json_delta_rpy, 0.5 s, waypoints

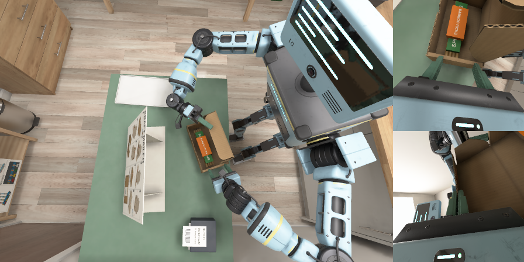R 430 3 1029, -58 80 17, -31 -2 -95, 2. L 429 185 921, 5 -62 -78, -100 -7 0, 70. Base. Camera 586 209 1770, -12 -26 -96, -97 25 5

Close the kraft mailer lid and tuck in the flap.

{"right": {"position": {"x": 5.0, "y": -1.0, "z": 13.5}, "rotation": {"roll": 1.4, "pitch": -20.5, "yaw": -0.7}, "grip": 0.00}, "left": {"position": {"x": 0.1, "y": -0.2, "z": -10.4}, "rotation": {"roll": 1.1, "pitch": 0.6, "yaw": 0.1}}, "base": {"forward": 0.0, "left": 0.1, "turn_left": 0.0}}
